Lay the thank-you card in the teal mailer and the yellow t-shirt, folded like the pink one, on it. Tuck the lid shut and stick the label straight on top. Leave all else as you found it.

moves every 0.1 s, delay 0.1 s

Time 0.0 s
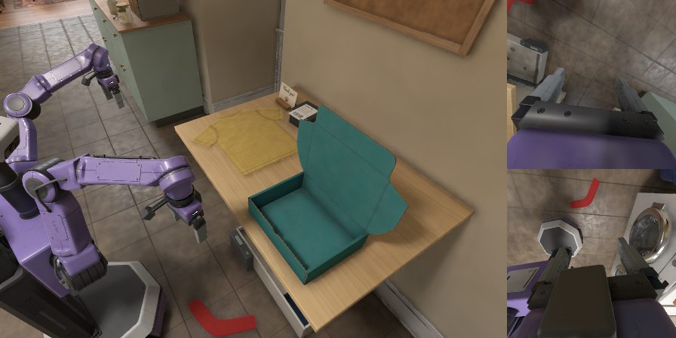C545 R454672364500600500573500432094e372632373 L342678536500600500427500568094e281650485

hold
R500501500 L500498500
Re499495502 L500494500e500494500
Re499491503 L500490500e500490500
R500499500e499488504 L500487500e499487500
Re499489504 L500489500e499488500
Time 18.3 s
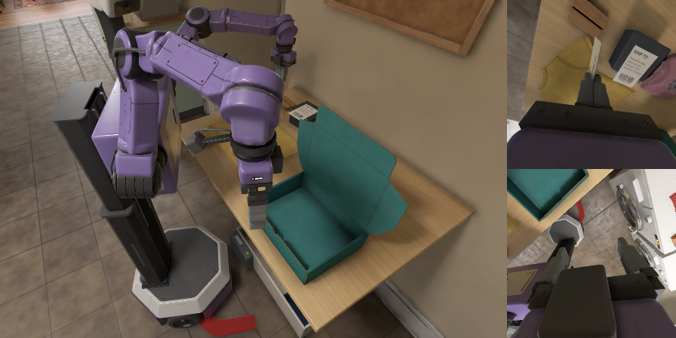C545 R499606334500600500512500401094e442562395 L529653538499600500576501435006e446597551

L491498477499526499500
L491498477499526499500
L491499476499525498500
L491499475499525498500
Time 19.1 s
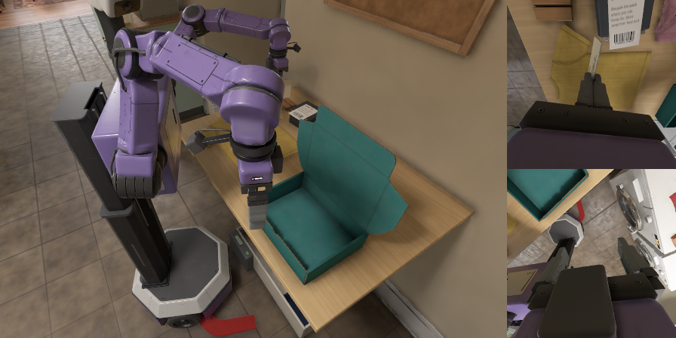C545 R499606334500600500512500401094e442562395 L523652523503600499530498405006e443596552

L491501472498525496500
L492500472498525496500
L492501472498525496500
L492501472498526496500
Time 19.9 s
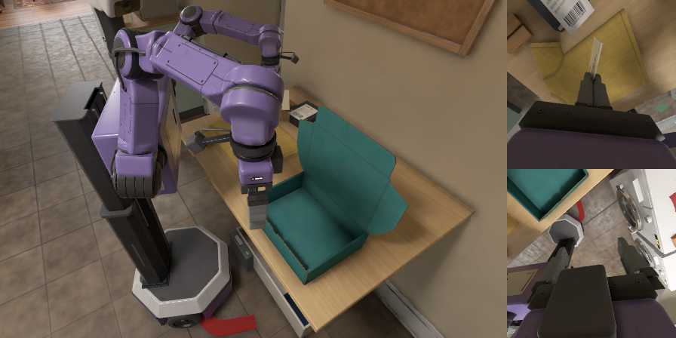C545 R499606334500600500512500401094e442562395 L518653506509599492475494403006e441597554

L491501471498526496500
L491501471498526495500
L491501472498526496500
L491501473498524496500
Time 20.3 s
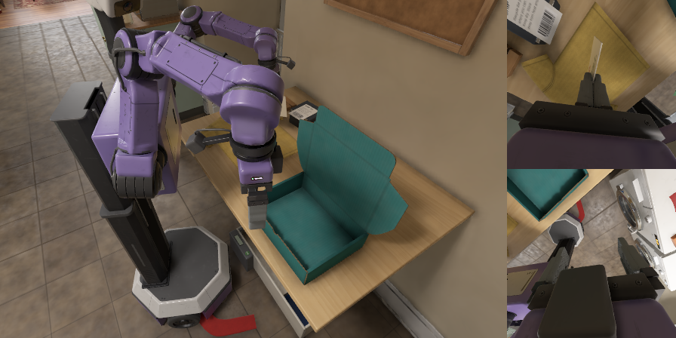C545 R499606334500600500512500401094e442562395 L515653497511599487449494414006e441598554

L493500480498518497500
hold
hold
hold
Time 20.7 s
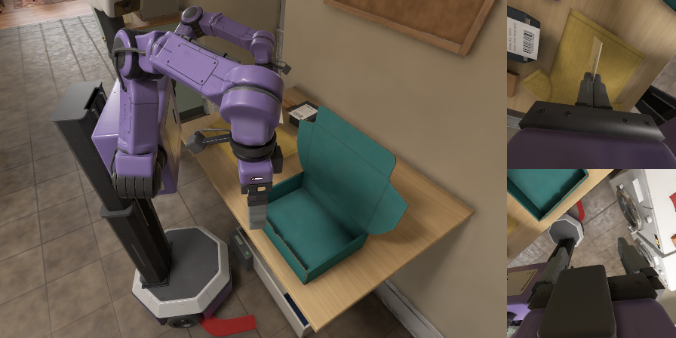C545 R499606334500600500512500401094e442562395 L513653490511598483432495427006e442598553

hold
L501501490500507496500
L501501479500514493500
L501502470500520489500
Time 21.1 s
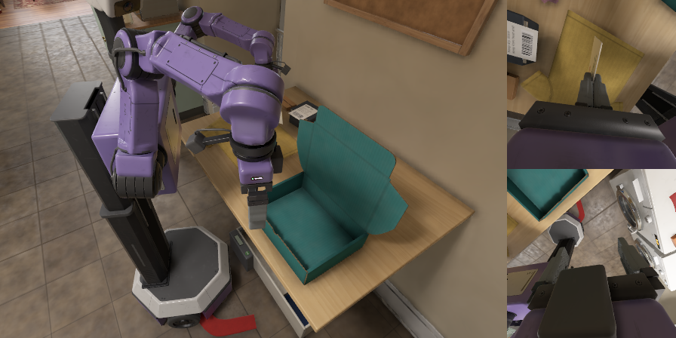C545 R499606334500600500512500401094e442562395 L513653489511598482430495429006e442598553

L501502466499522488500
L500502464499523488500
L500502464498523488500
L500502464499523488500
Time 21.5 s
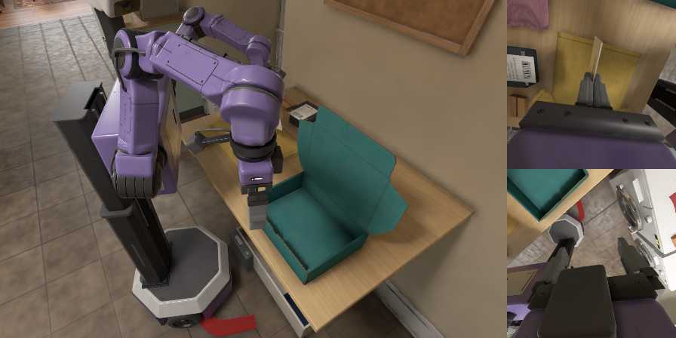C545 R499607334500600500512500401094e442562395 L513654480518596479416504446006e445598552

L501501464498523487500
L500501464499523487500
L500501464499523487500
L499502464499523488500
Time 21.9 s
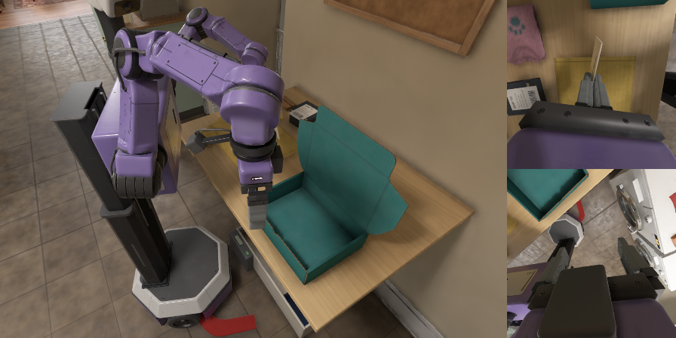C545 R499606334500600500512500401094e442562395 L513654469525593472407515468006e448598550

L500502464499523488500
L500502464498523488500
L500501464498524488500
L499501464499524488500
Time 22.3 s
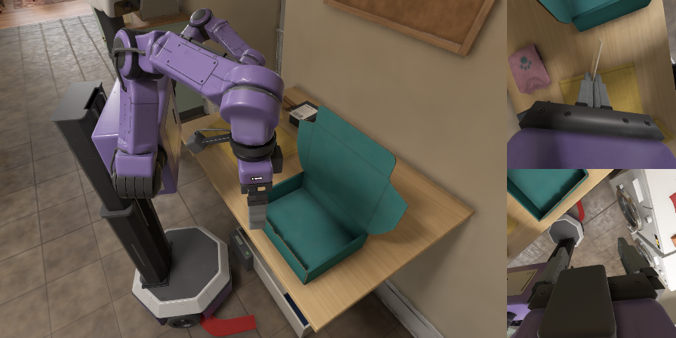C545 R499606334500600500512500401094e442562395 L513655458529589465404527491006e452598547

L500501464499523487500
L501502464499523487500
L502503463499523487500
L505504459499522486500
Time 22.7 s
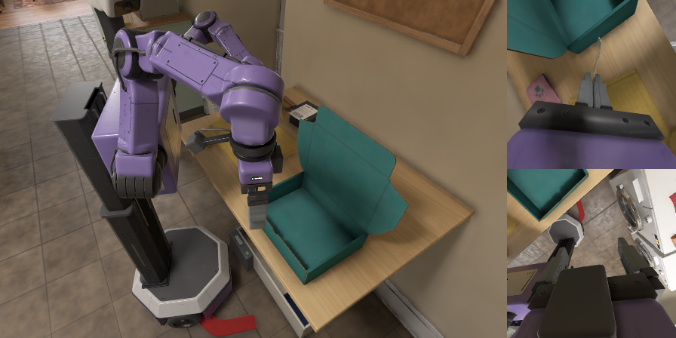C545 R499606334500600500512500401094e442562395 L513655446530585457410540515005e457599544

L509505455499520484500
L512506451499519482500
L515507448499518481500
L517507448500518480500
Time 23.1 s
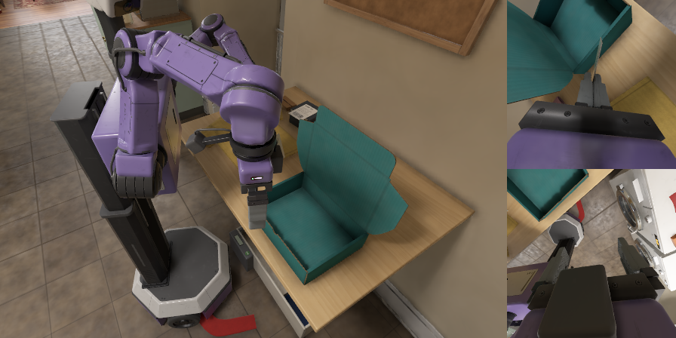C545 R499606334500600500512500401094e442562395 L515657433533580449423553534005e464600537

L517508448500518480500
L517508448500518480500
L517510448499517481500
L518512450499516482500
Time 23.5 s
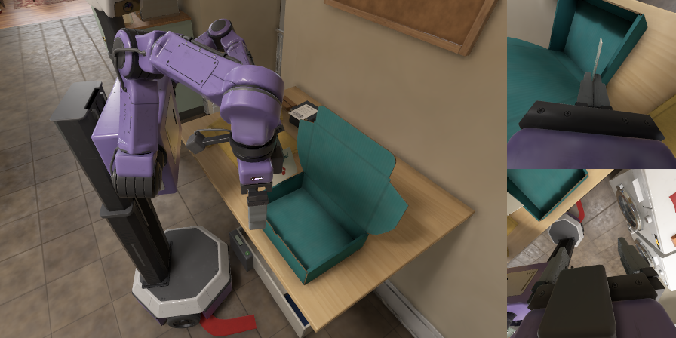C545 R499606334500600500512500401094e442562395 L521659417538572442443567547005e471601526

L519515451499514484500
L520519454499510489500
L521523456499505493500
L522526458498502496500
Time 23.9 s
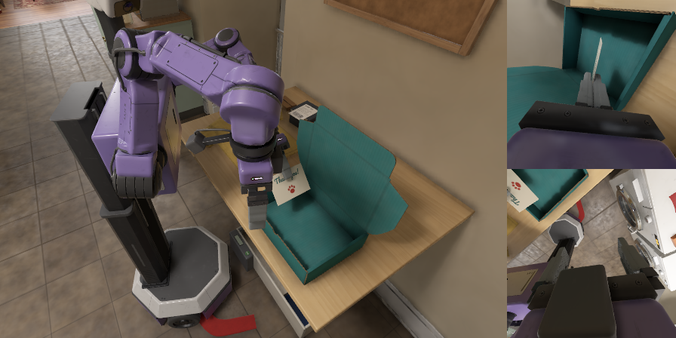C545 R499606334500600500512500401094e442562395 L526664402540565435464576554005e478606514

L523528460
L523529461498500498500
L522528463
L516521473
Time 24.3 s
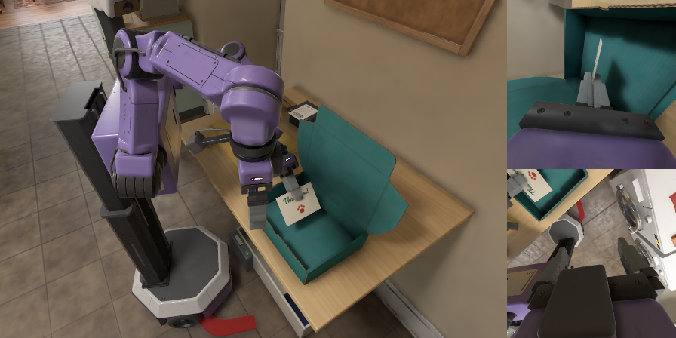C545 R499606334500600500512500401094e442562395 L533672389540563433468578554005e483613501

L510512485
L505505495499499500500
hold
hold
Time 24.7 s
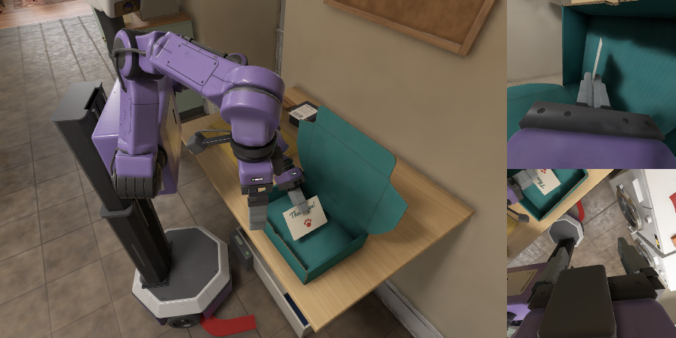C545 R499607334500600500512500401094e442562395 L537677382541562433468579553005e484618493

hold
L504509493500500500490
L508517487
L510525482
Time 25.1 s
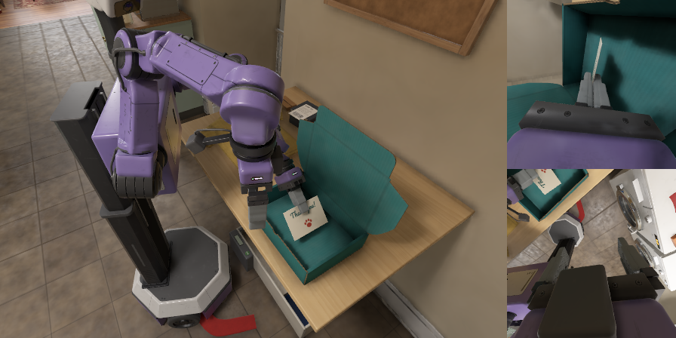C545 R499606334500600500512500401094e442562395 L537678382541561433468579552005e484619493

L512525482500500500518
L509519486
L505511492
L502504497
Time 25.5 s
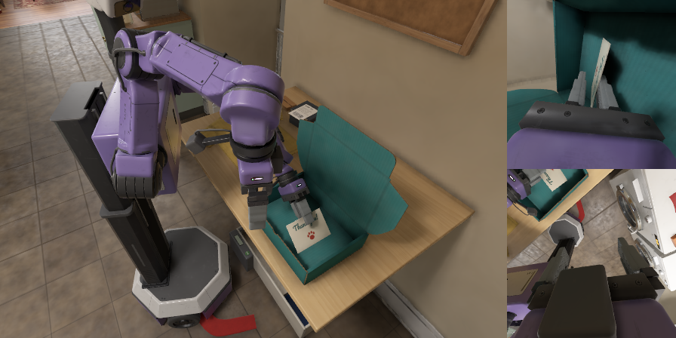C545 R499607334500600500512500401094e442562395 L540685376541562433468579553023e484625485

L500501500500500499519
hold
L500500501500500500514
L500500502
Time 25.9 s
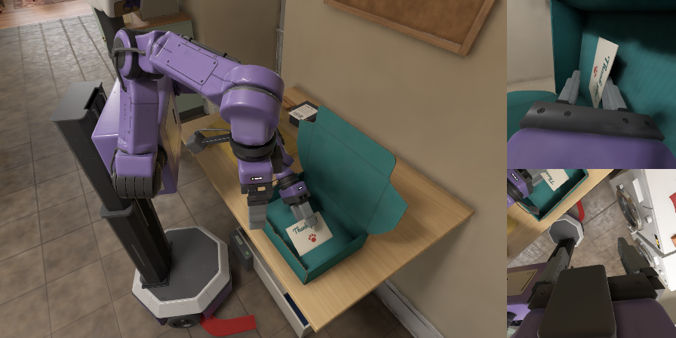C545 R499606334500600500512500401094e442562395 L541686375541562433468579553042e484626484

L499499502
hold
hold
hold
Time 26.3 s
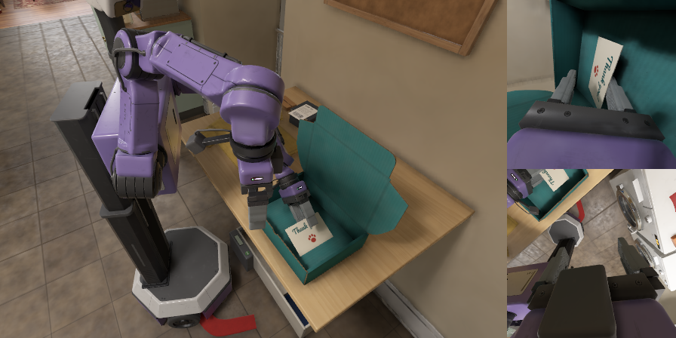C545 R499607334500600500512500401094e442562395 L541686376541562433468579553056e484626485

hold
L497495505
L493491511
L491486515
L490484517
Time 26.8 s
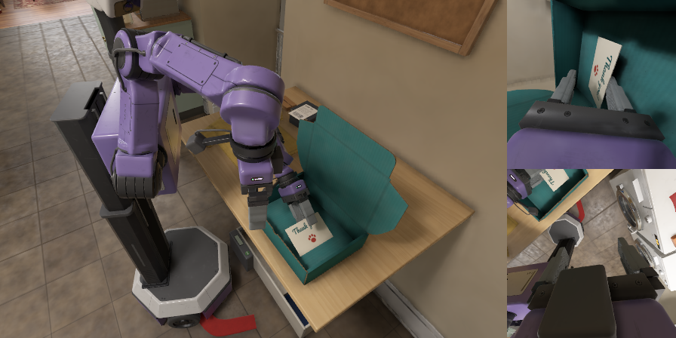C545 R499607334500600500512500401094e442562395 L540685377541562433468579553056e484624486

L489482520501500501500
L487478524503500501500
L484473530505500503500
L482467536507500504500
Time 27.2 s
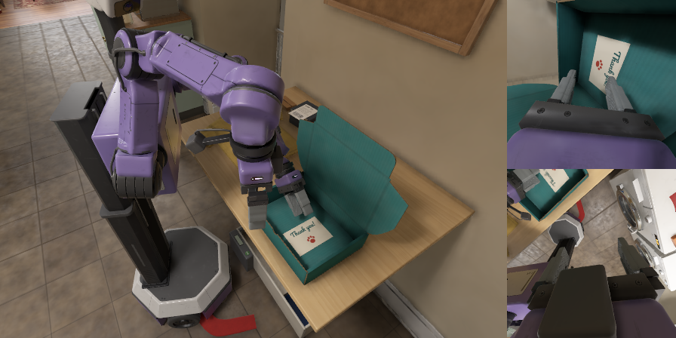C545 R499607334500600500512500401094e442562395 L537680383541562433467578553056e484619493

L480463540508500505500
L480462540509500505500
L484472530
hold
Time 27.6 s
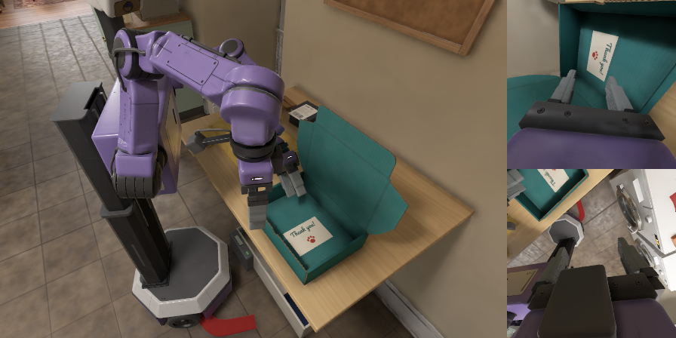C545 R499606334500600500512500401094e442562395 L531669394538569438464573558056e481608503

L495494507502501502500
hold
hold
hold
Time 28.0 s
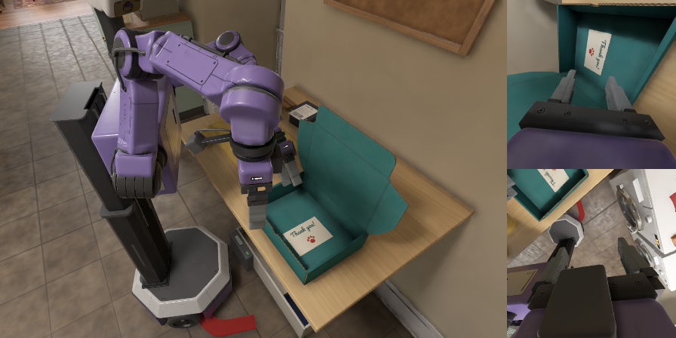C545 R499607334500600500512500401094e442562395 L529665399536572441463570561056e479604507

hold
L489498517503496505500
L479497533507492510500
L469496547509489515500
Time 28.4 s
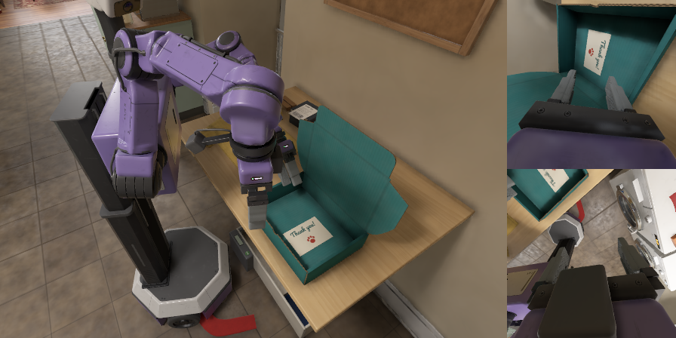C545 R499606334500600500512500401094e442562395 L528665399536572441462569562056e479604508

L464495553511487517500
L462496555511487518500
L462497555512487518497
L463500553511486517500
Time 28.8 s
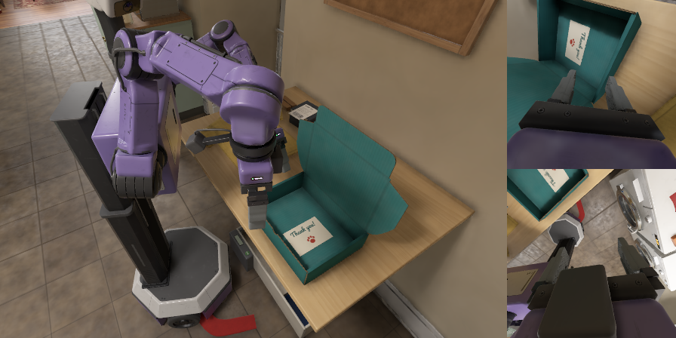C545 R499606334500600500512500401094e442562395 L519664415530583453444555562056e474598517

L465502552511484515500
L466505550511482513500
L466507550511481512500
L466509549510480512500e477486519
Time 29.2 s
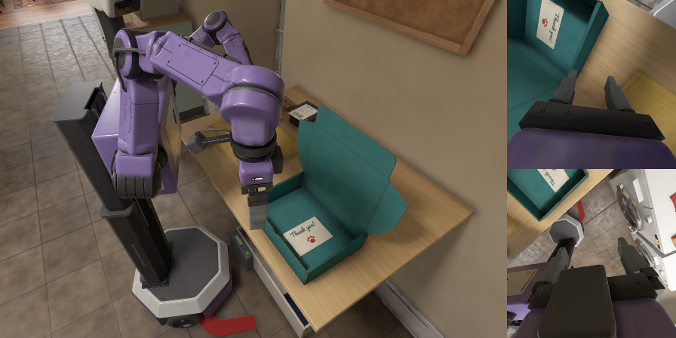C545 R499607334500600500512500401094e442562395 L508664431522592467427538557053e467593525

L466509549510480512500e477488519
L466510549510480512500e478490519
L466509549510481512500e478492519
L466509549510481512500
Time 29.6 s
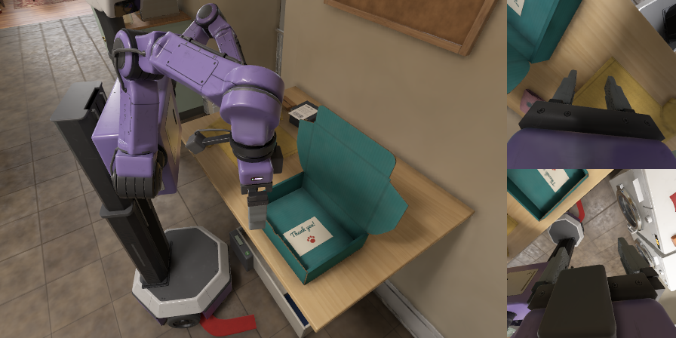C545 R499607334500600500512500401094e442562395 L498666446516597481413523543053e460589531

L466509549510481512500
L466509549510480512500
L467509546510481511500
L475506534508486508500
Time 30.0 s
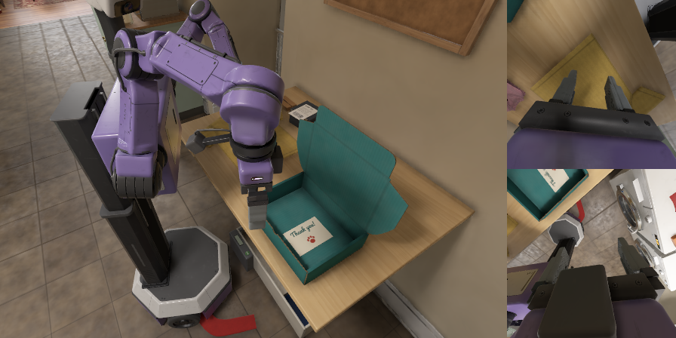C545 R499607334500600500512500401094e442562395 L488669461507599493404509526053e453588538

L485503520505492505500
hold
hold
hold
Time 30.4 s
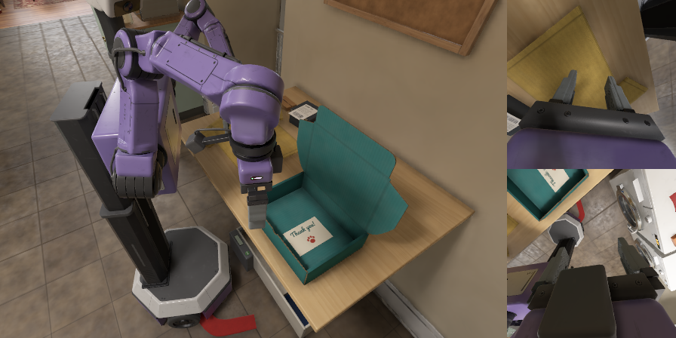C545 R499606334500600500512500401094e442562395 L481671469501600499401501514053e449588542

hold
B500500501
B497500508
B493500523
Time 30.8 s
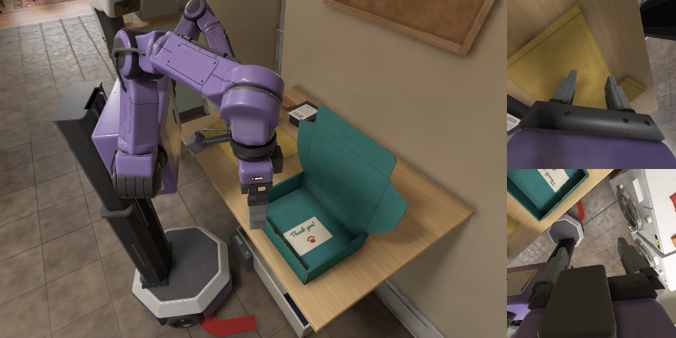C545 R499606335500600500513500401094e442562395 L481671469500600500401500514053e449588542

B488500540
R498499502 L497500502 B484499554
B481499565
R499499502 L498500501500499500500 B479499571
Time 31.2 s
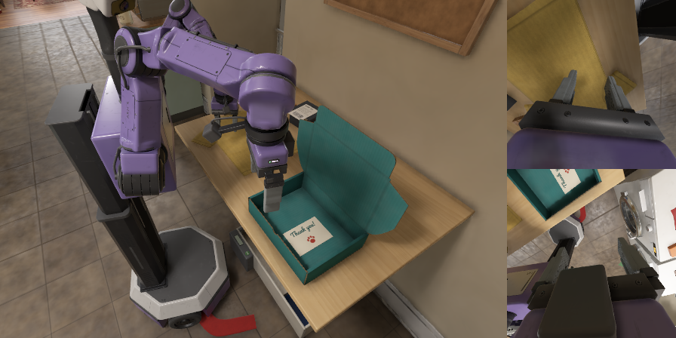C545 R505607346500600500525500403094e441562399 L471671478500600500400500501053e433588545

B478499572
R501500500 B478499570
B480499564
B484499554
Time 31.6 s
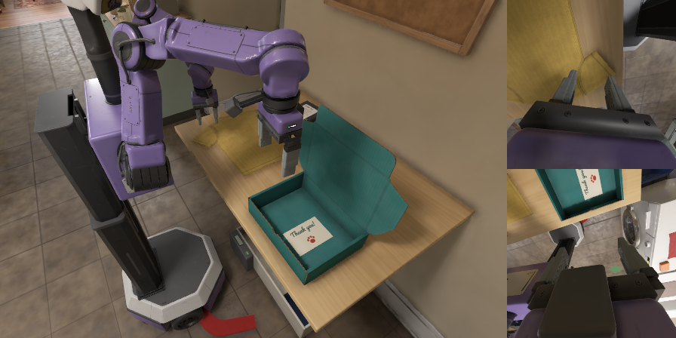C545 R511606367500600500544500410094e438562405 L451671489500600500402500480053e401588547

B488499540
R502501499 B493500523
R502501498
R501501497 L502500499500501500500
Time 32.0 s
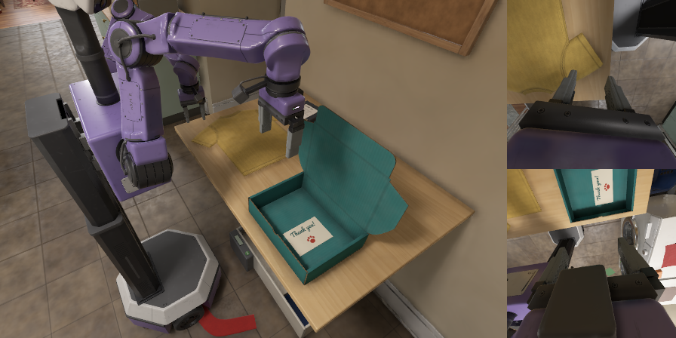C545 R513606379500600500553500415094e436562409 L440671493500600500405500470053e381588545

hold
hold
hold
hold
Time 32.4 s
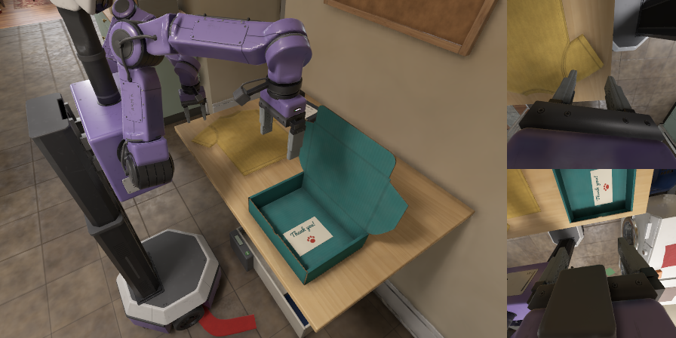C545 R513607378500600500553500415094e436562409 L441671493500600500404500471053e381588545

hold
hold
hold
R500505501499499502500
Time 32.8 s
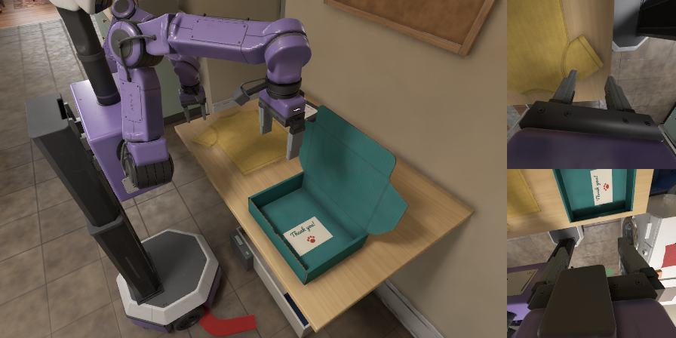C545 R513607377500600500553500415094e436562409 L441671493500600500404500471053e381588545

R501514502499496504500e506499497
R503528504497491509500e511498493
R504543506496486513500e516498489
R503556509495480517500e522498486
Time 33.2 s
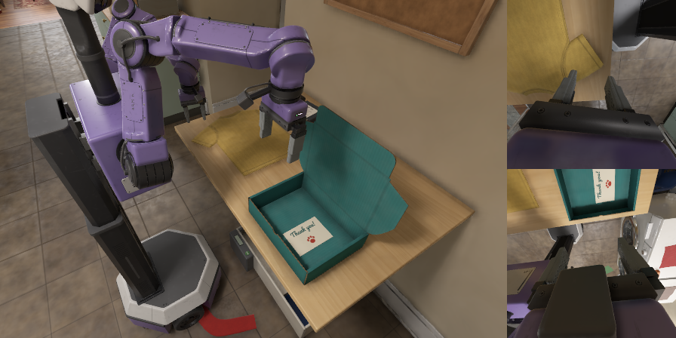C545 R513611378494600498557502418094e437562408 L441671493500600500404500471053e381588545

R500567513494474520500e527498483
R496576518494467522500e531499480
R492581524495460523500e535501477
R487583530497453522500e537503475
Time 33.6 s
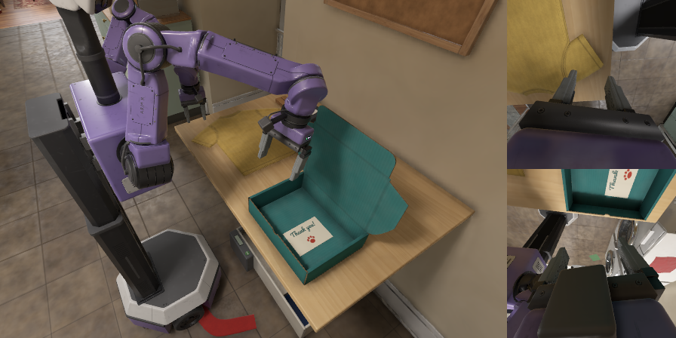C545 R514632382475596488576512436094e445561404 L441671493500600500404500471053e381588545

R483581537500447521500e538505473
R480577544505442518500e538507471
R477570552509438515500e537510469
R476560560514436511500e535512467
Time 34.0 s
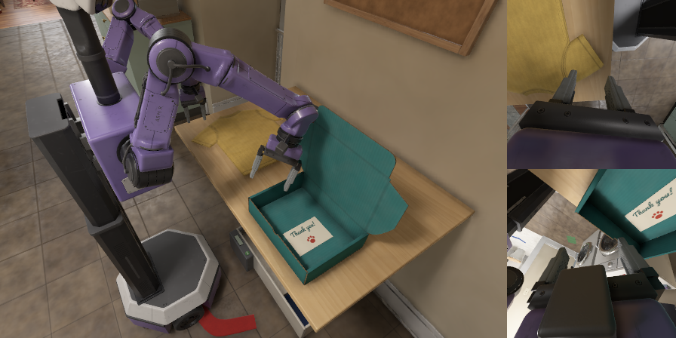C545 R509658393466589470594532486094e457563396 L441671493500600500404500471053e381588545

R475549568519436507500e533513467
R474537574523438503500e530514467
R474525576525442500500e527514468
R474513575526447498500e523515470
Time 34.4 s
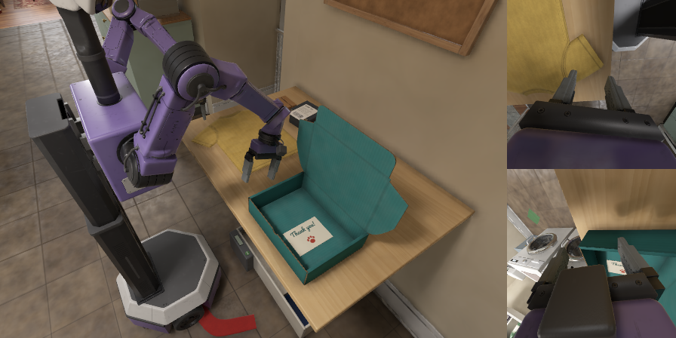C545 R501673414480592468577535553094e468567386 L441671493500600500404500471053e381588545

R476503571526453496500e520514472
R478495563525460495500e516513475
R481491553522468495500e513511479
R485489540517476496500e510509483
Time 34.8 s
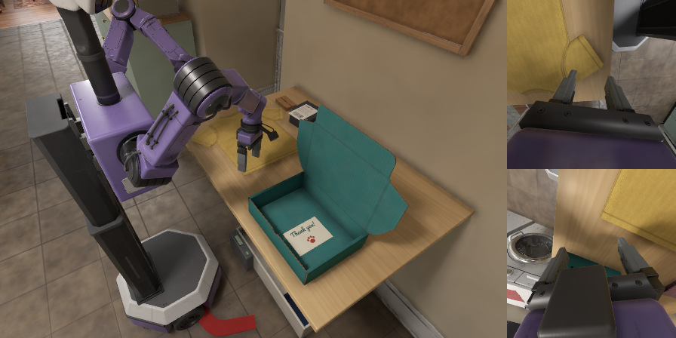C545 R494675435495599487541514590094e474571378 L441671493500600500404500471053e381588545

R490491527512484497500
hold
hold
hold
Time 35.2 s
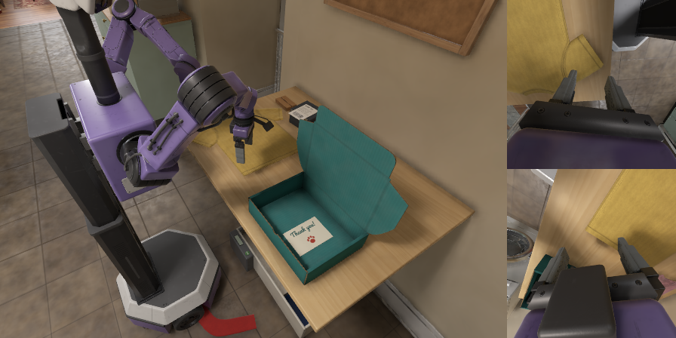C545 R491672444500600500524500597094e477573374 L441671493500600500404500471053e381588545

hold
R500513502500500500479 L498514500500500500495
R500527503500500500460 L496529500500500500491
R500539504500499500474 L494542500
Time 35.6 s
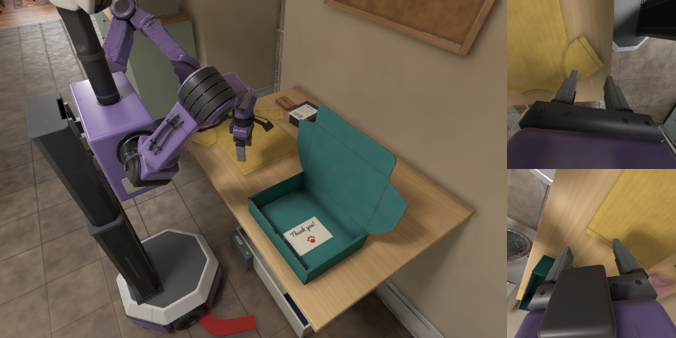C545 R491674444500600500524500597061e477574374 L440673493500600500404500471044e381588545

R501543505500499500488 L494545501
R500539504 L494541500
R500533503 L494534500
R499526501 L496528499
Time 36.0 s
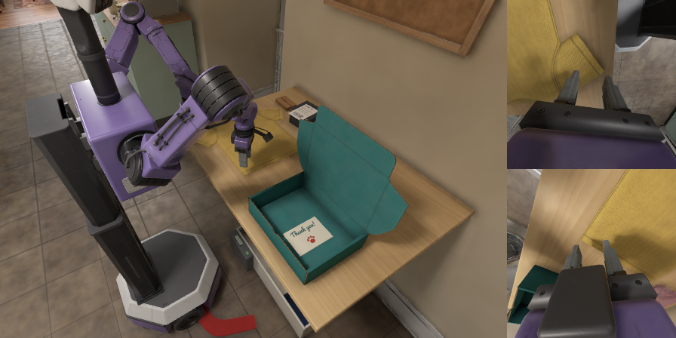C545 R491686446500600500523500597042e481577381 L439686493500600500404500471044e386592546

R499522501 L497523499500500500497
R500520500 L498521500500500500497
R500519500 L499519500500500500497
R500513500 L500514500
